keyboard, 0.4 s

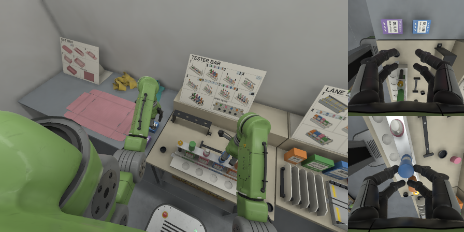R 252 645 256, 0 100 0, 63 0 78, 27, tips 18 -21 146, 18 22 146, -18 9 143, -18 -9 143. L -107 652 454, 0 100 0, 44 0 90, 37, tips 19 27 146, 18 -26 146, -18 -26 146, -18 26 147. Base. Camera 848, 0 80 60, 100 0 0

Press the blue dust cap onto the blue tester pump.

R> a1 f25 w1 x17 thumb 0 20 -12 index 0 -25 -19 middle 0 -23 -17 ring 0 23 -17 L> x1
